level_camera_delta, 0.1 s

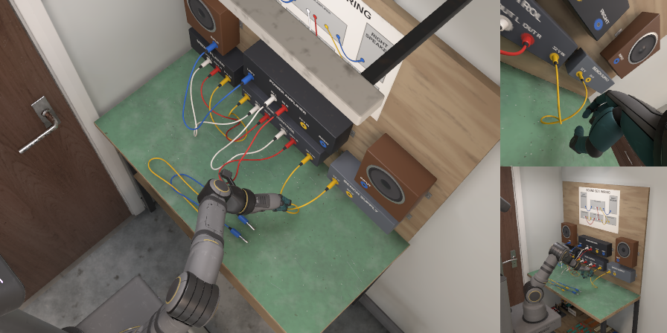R 66 1486 503, 26 97 3, 97 -26 2, 9, tips 14 24 90, 14 55 92, 5 37 62. Base. Camera 1593, 0 92 39, 100 0 0

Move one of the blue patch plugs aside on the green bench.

R480506495483485499500t500500500i500500500m500500500
